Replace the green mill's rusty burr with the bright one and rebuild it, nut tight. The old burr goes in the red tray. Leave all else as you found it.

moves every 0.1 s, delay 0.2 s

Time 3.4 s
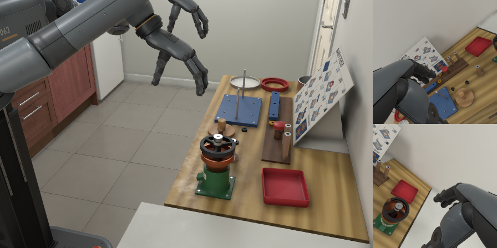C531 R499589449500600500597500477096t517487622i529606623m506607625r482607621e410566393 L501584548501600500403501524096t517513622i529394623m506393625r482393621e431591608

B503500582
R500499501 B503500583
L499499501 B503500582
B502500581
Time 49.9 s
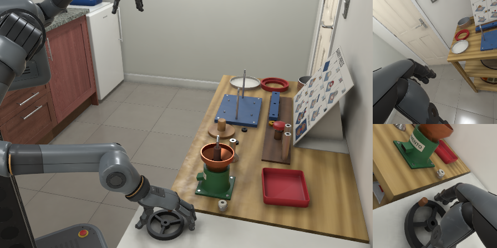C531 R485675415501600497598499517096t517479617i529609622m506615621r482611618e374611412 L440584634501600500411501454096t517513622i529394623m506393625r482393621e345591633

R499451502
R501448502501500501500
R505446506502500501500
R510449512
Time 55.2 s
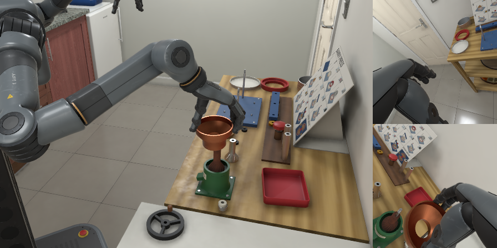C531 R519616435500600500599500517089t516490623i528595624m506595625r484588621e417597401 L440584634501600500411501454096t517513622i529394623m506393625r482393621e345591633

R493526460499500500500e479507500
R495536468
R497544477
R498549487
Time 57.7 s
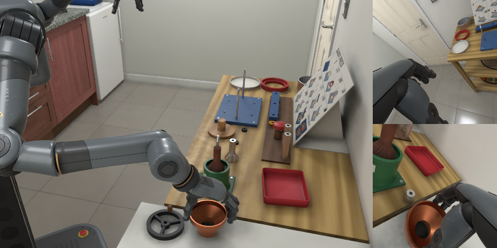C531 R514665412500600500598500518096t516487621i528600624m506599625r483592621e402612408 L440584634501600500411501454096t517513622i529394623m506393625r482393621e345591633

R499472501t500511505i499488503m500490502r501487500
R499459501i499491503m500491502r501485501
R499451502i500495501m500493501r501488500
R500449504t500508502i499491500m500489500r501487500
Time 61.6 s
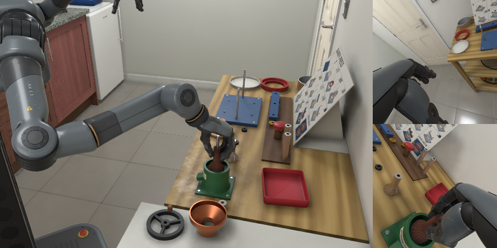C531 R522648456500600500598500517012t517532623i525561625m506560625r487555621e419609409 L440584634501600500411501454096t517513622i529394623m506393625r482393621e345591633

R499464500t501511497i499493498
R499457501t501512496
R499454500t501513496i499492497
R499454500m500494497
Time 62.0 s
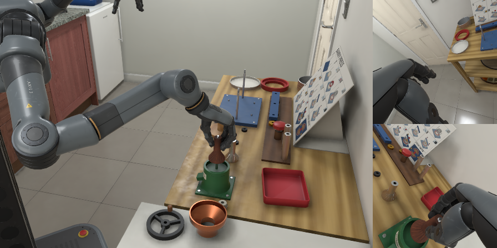C531 R522637456500600500598500517012t517532623i525561625m506560625r487555621e421607408 L440584634501600500411501454096t517513622i529394623m506393625r482393621e345591633

R501456500
R514467498500501500500
R529479497500503500500e528483505
R542493495500505500500
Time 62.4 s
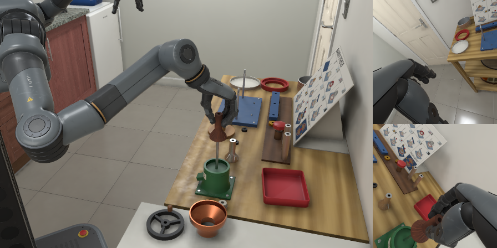C531 R523619456500600500599500517011t517533623i525561624m506560625r487555621e426601406 L440584634501600501411501454096t517513622i529394623m506393625r482393621e345591633

R550503494500505500500
R552507494500505500500
R552508494500506499500
R550512494500506498500
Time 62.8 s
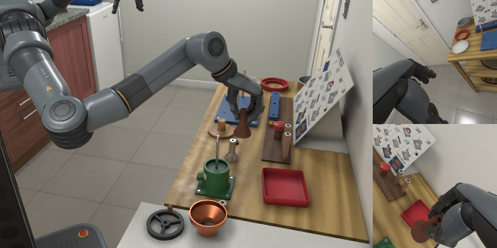C531 R541618454499600500599501511011t517533623i525561624m506560625r487555621e439595411 L440584634501600501411501454096t517513622i529394623m506393625r482393621e345591633

R548518494500506498500
R543527495500505499500
R537536496500504499500
R528543497
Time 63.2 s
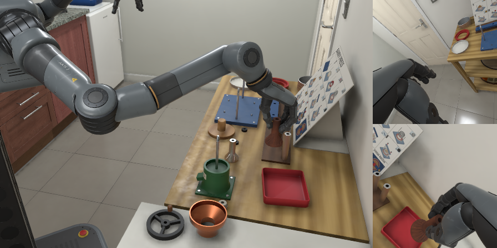C531 R563624451499600500600501503011t517533623i525561624m506560624r487555621e453593422 L440584634501600501411501454096t517513622i529394623m506393625r482393621e345591633

R519547498
R510547499
R504543500
R501532501
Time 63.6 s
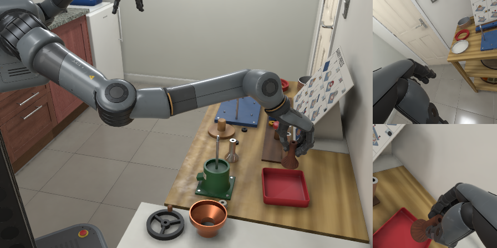C531 R573643450499600500600501500011t517533623i525561624m506560624r487555621e460596435 L440584634501600501411501454096t517513622i529394623m506393625r482393621e345591633

R500519501
R499508501500501499500
hold
hold
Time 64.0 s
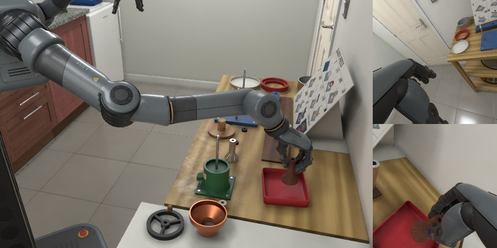C531 R574656450499600500600501500011t517533623i525561624m506560624r487555621e461599440 L440584634501600501411501454096t517513622i529394623m506393625r482393621e345591633

hold
hold
hold
hold
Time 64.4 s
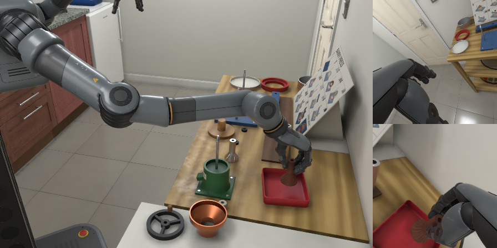C531 R574656450500600500600500499011t517533623i525561624m506560624r487555621e461600440 L440584634501600500411501454096t517513622i529394623m506393625r482393621e345591633

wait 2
R500504500t503513496i499493498
R500511500
R500517501
R500518501
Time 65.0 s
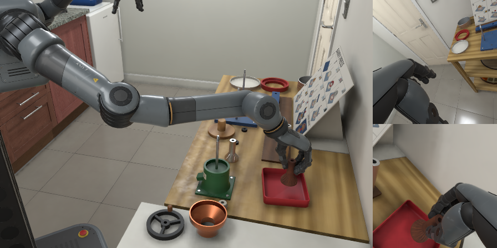C531 R574657450500600500600500499011t517533623i525561624m506560624r487555621e461600440 L440584634501600500411501454096t517513622i529394623m506393625r482393621e345591633

R500514500
R499508499
R499503500
hold
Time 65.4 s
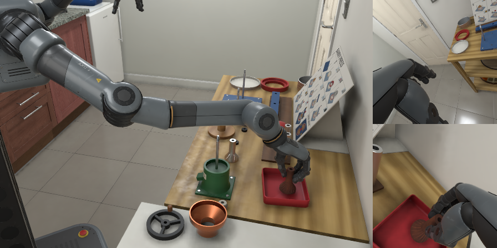C531 R574664450500600500600500500011t518533623i525561625m506560624r487555621e461601444 L440584634501600500411501454096t517513622i529394623m506393625r482393621e345591633

hold
Rt501512496
R500500500t500509497i500494498m500495498
Rt500503499i500498499m500498499
R499499500t500499500i500501500m500501500r500501500
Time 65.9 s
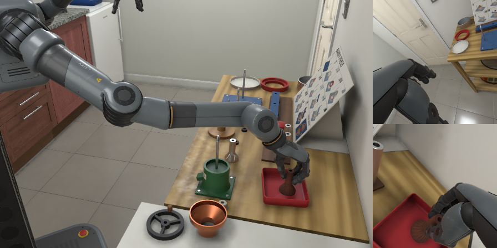C531 R574665450500600500600500500011t518533623i525561625m506560624r487555621e461602444 L440584634501600500411501454096t517513622i529394623m506393625r482393621e345591633

Ri500502500m500502500r500502500
Rt500499500i500502500m500502500r500503500
Rt500498500i500502500m500502500r500503500
Rt500494500i501505500m500506500r499507500
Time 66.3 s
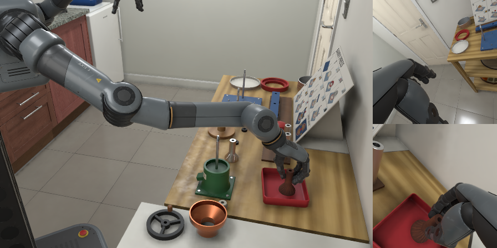C531 R574665450500600500600500500015t517531623i525563625m506562625r487556621e461602444 L440584634501600500411501454096t517513622i529394623m506393625r482393621e345591633

Rt500491500i501508500m500509500r499514500
R500499500r499511500
R500494500r499508500
R500487500
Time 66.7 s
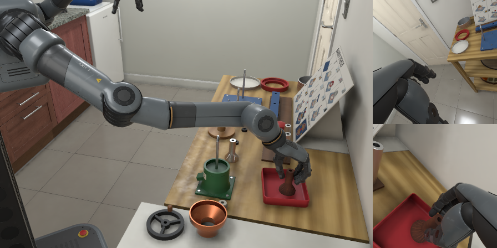C531 R574665450500600500600500500026t517526623i525568625m506568625r486565621e461602444 L440584634501600500411501454096t517513622i529394623m506393625r482393621e345591633

R499475500
R497464502
R492456507500499500500
R486458515500497500500e492493477
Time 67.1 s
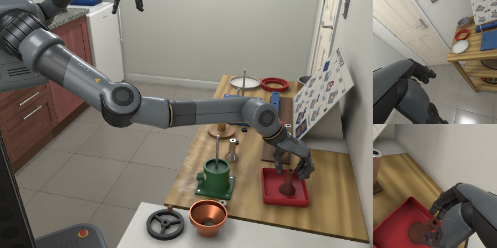C531 R574659450500600500600500500034t517522623i526572625m506572625r485572621e461601441 L440584634501600500411501454096t517513622i529394623m506393625r482393621e345591633

R478469526500494500500
R470482534500490501500
R467493538500489501500
R466498539500489501500
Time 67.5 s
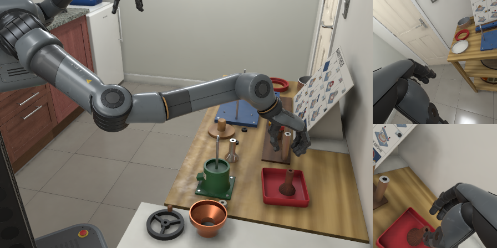C531 R568642456501600500600499504034t517522623i526572625m506572625r485572621e457599432 L440584634501600500411501454096t517513622i529394623m506393625r482393621e345591633

R465501540500490501500
R466502540500490501500
R466506540500489501500
R468511537500490501500
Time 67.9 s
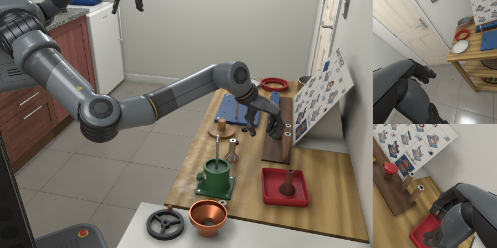C531 R554640473501600500598500519034t517522623i526572625m506572625r485572621e451603427 L440584634501600500411501454096t517513622i529394623m506393625r482393621e345591633

R474521529501492500500
R483529520501495500500
R492526510
R498517503
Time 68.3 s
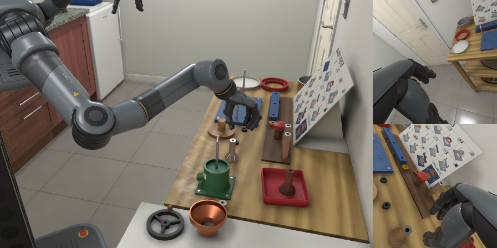C531 R541645488501600500595500532034t517522623i526572625m506572625r485573621e446607426 L440584634501600500411501454096t517513622i529394623m506393625r482393621e345591633

R500508501
hold
hold
hold
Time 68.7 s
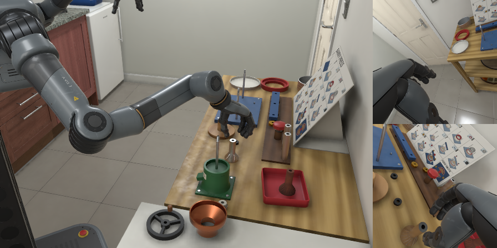C531 R539653491500600500594500534034t517522623i526572625m506572625r485572621e445611427 L440584634501600500411501454096t517513622i529394623m506393625r482393621e345591633

R497504502
R495510504
R496520503
R499527501
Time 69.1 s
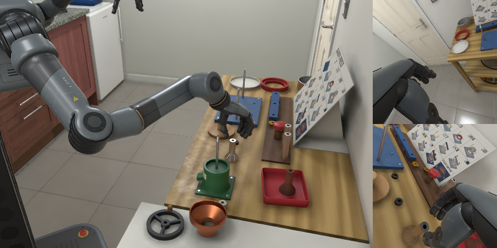C531 R538654491500600500594500534034t517522623i526572625m506572625r485572621e444611428 L440584634501600500411501454096t517513622i529394623m506393625r482393621e345591633

R500525500
R500517500t499502500i500497500m500497500r500497500
R500508500t499504500i500495500m500495500r500495500
R500503500t500504500m500495500r500495500
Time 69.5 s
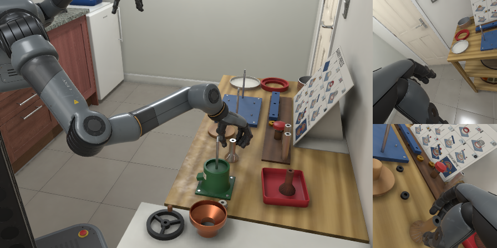C531 R538664492500600500594500534034t517522623i526572625m506572625r485572621e443614429 L440584634501600500411501454096t517513622i529394623m506393625r482393621e345591633

Rt500504500i500495500m500495500r500495500
Rt500503500i500495500m500495500r500495500
Rt500503500i500495500m500495500r500495500
Rt500503500i500495500m500497500r500495500
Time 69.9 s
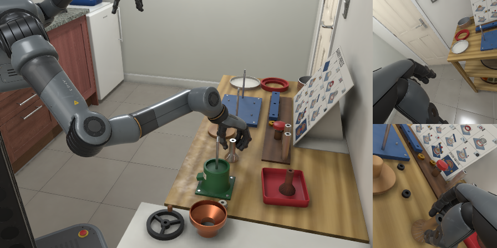C531 R538665492500600500594500534023t517526623i525566625m506565625r486566621e442615430 L440584634501600500411501454096t517513622i529394623m506393625r482393621e345591633

Rt500503500i500495500m500501500r500495500
Rt500503501i499495500r500495500
Rt500504501i500499500r500495500
Rt500502499i500498499m500498499
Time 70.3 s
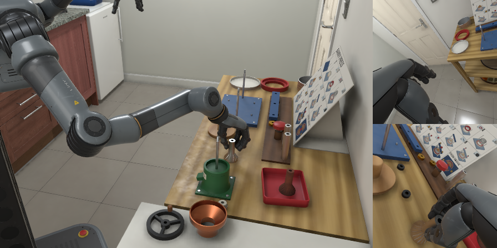C531 R538665492500600500594500534016t517529623i525561625m506563625r486560621e442615430 L440584634501600500411501454096t517513622i529394623m506393625r482393621e345591633

Rt501506498i500496498m500496499
Rt501505498i500495498
R500499500t501506499i500495499m500497500r500498500
R499494500t501507498i500494499
R499486500t501509497m500497499r500499500
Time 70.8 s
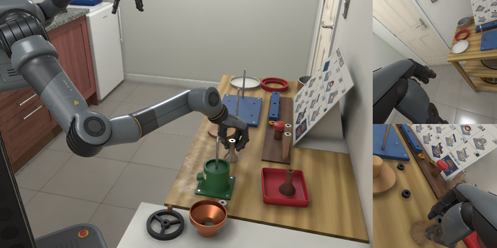C531 R538665492500600500594500534013t517531623i525560624m506562624r487556621e442615430 L440584634501600500411501454096t517513622i529394623m506393625r482393621e345591633

R500473500t501510497i499493498e506489493
R500461500t501511497m500495498
R499449500t501512496i499492497
R498444500500500501500t501513496
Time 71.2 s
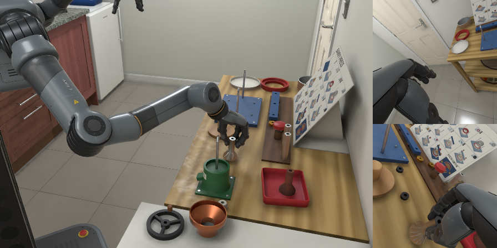C531 R538660492500600500594500534012t517531623i525558625m506562625r487554621e443613428 L440584634501600500411501454096t517513622i529394623m506393625r482393621e345591633

R498442498
R497444495
R493449486499500500500
R489455477499501500500
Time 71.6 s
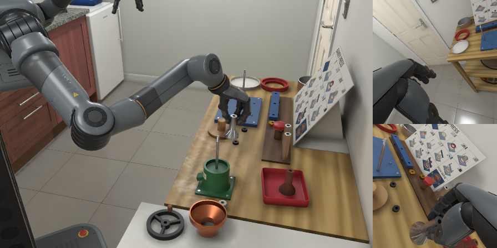C531 R537638492500600500594500534012t516532623i524558625m506562625r487554621e447606425 L440584634501600500411501454096t517513622i529394623m506393625r482393621e345591633

R485467469500504500500
R484477464500507500500
R483487460500507501500
R482493459500506501500t503512496m500494497
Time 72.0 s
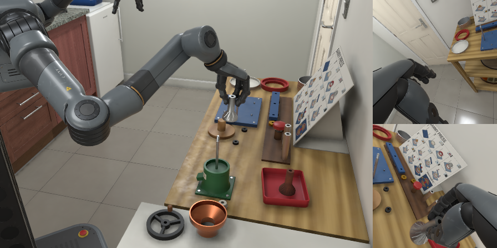C531 R534619483500600500595500531012t516532623i524558625m506562625r487554621e446599418 L440584634501600500411501454096t517513622i529394623m506393625r482393621e345591633

R482499459500506500500
R484501462499506500500
R487501471499504500500
R492500482500502500500
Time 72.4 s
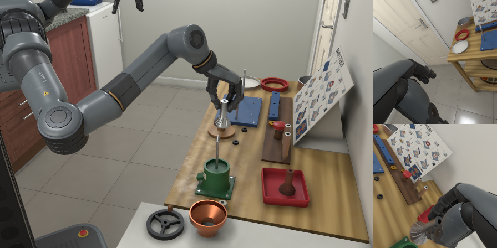C531 R526616465500600500598500522012t517532623i524558625m506562625r487554621e434599410 L440584634501600500411501454096t517513622i529394623m506393625r482393621e345591633

R497500492
R499499498
R500499500499500501500
hold
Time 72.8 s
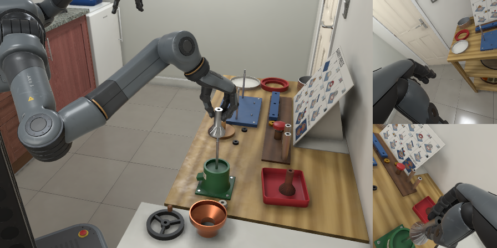C531 R522616456500600500598500518012t517532623i524558625m506561625r487554621e427601407 L440584634501600500411501454096t517513622i529394623m506393625r482393621e345591633

hold
R501501500
R503504500
R502505500
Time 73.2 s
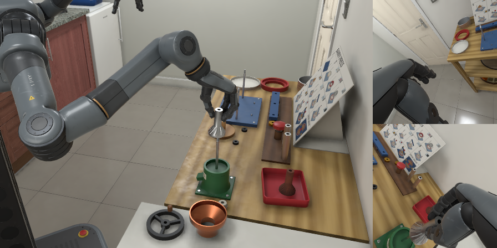C531 R522616456499600500598501518012t517532623i524558625m506561625r487554621e427600407 L440584634501600500411501454096t517513622i529394623m506393625r482393621e345591633

R501505500t501512497
R500505500
R499505500
hold
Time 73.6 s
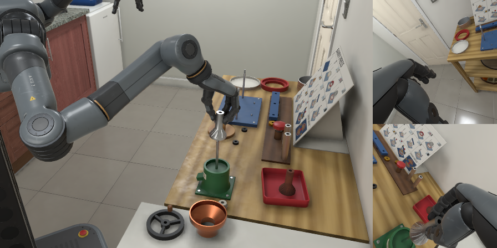C531 R523619456499600500598501518012t517532623i524558625m506561625r487554621e427601407 L440584634501600500411501454096t517513622i529394623m506393625r482393621e345591633

hold
hold
R500505500
R499513500
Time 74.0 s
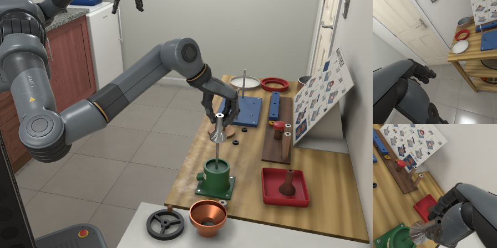C531 R523621456499600500598501518012t517531623i524558625m506561625r487554621e427602407 L440584634501600500411501454096t517513622i529394623m506393625r482393621e345591633

R499525500
R499534500
R499541500
R499542499
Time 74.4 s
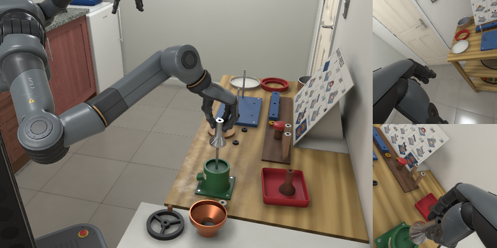C531 R523626456499600500598501518012t517531623i524558625m506561625r487554621e425604408 L440584634501600500411501454096t517513622i529394623m506393625r482393621e345591633

R499535498
R500526498
R500516498
R500509498
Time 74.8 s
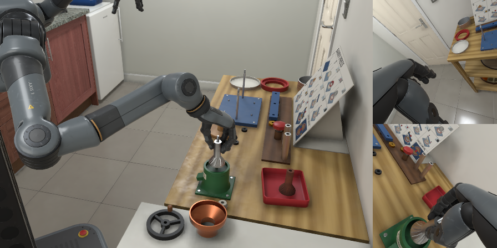C531 R523644456499600499598501518012t517531623i524558625m506561624r487554621e421609409 L440584635501600500411501454096t517513622i529394623m506393625r482393621e345591633

hold
hold
hold
R500504498t500510497i500495498m500496498
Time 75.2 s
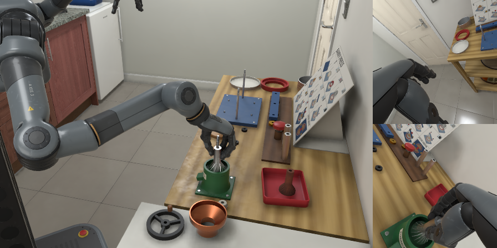C531 R522648456500600499598500518011t517531623i524558624m506561624r487554621e420610410 L439584635501600500411501454096t517513622i529394623m506393625r482393621e345591633

R500503498t500503499i500498499m500499499
Rt500499500i500501500m500501500
Rt500499500i500501500m500501500r500502500
Rt500498500i500502500m500502500r500503500
Rt500498500i500502500m500503500r500503500
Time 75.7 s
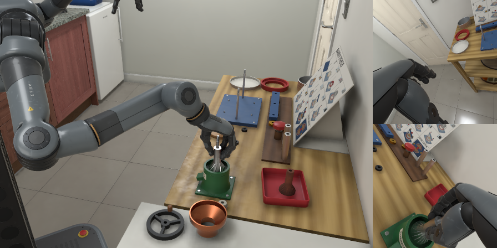C531 R522648456500600499598500518013t517530623i525559624m506562624r487554621e420610410 L440584635501600500411501454096t517513622i529394623m506393625r482393621e345591633

Rt500495500i501507500m500506500r499507500
R499499500t500492500i501513500m500508501r499513500
R499493501t500494500i501511500r499511500
R500486501t500499500i500503500m500501500
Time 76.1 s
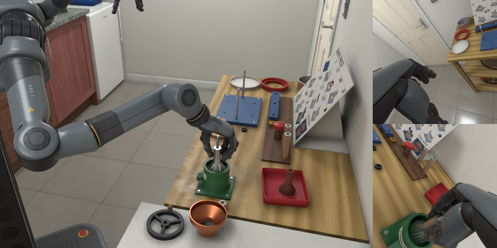C531 R522649455499600499598501518020t517527623i525563625m506565624r486558621e420610410 L440584634501600500411501454096t517513622i529394623m506393625r482393621e345591633

R500473502t500496500i500503500m500505500r499508500e505491495
R499463500501501499500t500491500i501508500m500510500r499512500e506487493 L499500500
R496462488t500485500i501514500m500515500r499514500e500487491 L499500500
R494468474500500500500t500483500i502516500m500517500r499516500
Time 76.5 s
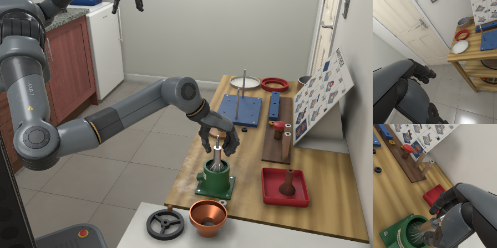C531 R522642456500600499598501518033t517522623i526572625m506571624r485571621e421608409 L440584634501600500411501454096t517513622i529394623m506393625r482393621e345591633

R492481461t500482500i502517500m500517500r498518500
R491493453t500482500i502517500m500518500r499515499
R491501449t500483498i502516498m500517499r499514499
R491503449t500486496i501512496m500514497r499514498
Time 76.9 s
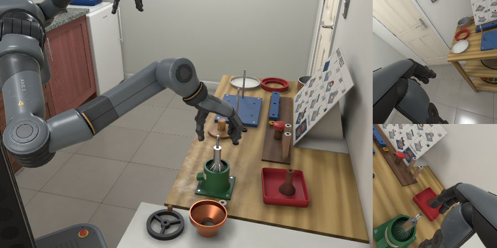C531 R520629446501600500599499517073t517503624i528591625m506592625r483591622e418604405 L440584635501600500411501454096t517513622i529394623m506393625r482393621e345591633

R491511451r499511498
R492520456
R494532464
R496541473 L501500500
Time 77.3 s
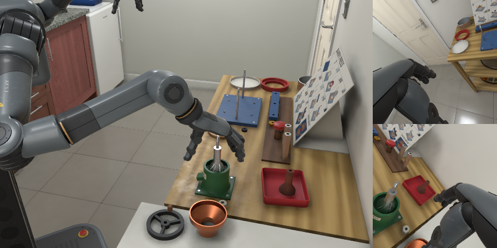C531 R516631424500600500599500517096t517483620i529607623m506610622r482609620e407604402 L440584634501600500411501454096t517513622i529394623m506393625r482393621e345591633

R498544484
R500542493
R501531499
R500518501
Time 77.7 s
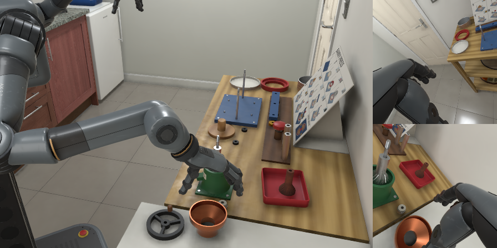C531 R513647412500600500599500517096t517482619i529606623m506611622r482611619e402607404 L440584634501600500411501454096t517513622i529394623m506393625r482393621e345591633

R500508500
R499503500
hold
hold
